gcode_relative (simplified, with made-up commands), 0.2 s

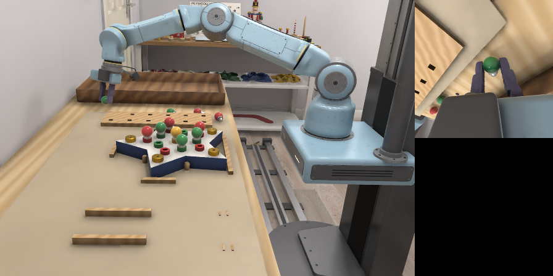R 772 -73 814, 14 20 -97, 82 -57 0, 25. Base. Camera 493 1129 1181, -4 -92 -38, -100 3 3

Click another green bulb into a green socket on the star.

G91 G1 X-23.5 Y41.0 Z0.3 A-0.1 B-0.1 C2.7 S0.2
